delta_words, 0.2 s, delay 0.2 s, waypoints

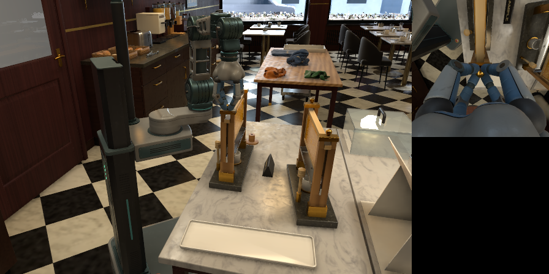R 77 369 1106, 0 100 0, 51 0 -86, 11, tips 0 -15 157, 15 0 157, 0 15 157, -15 0 157. Base. Camera 712, 0 41 91, 100 1 0

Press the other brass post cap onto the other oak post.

R down 11 cw 1 close 11t499521488i469499478m498467476r533499478 B499500500
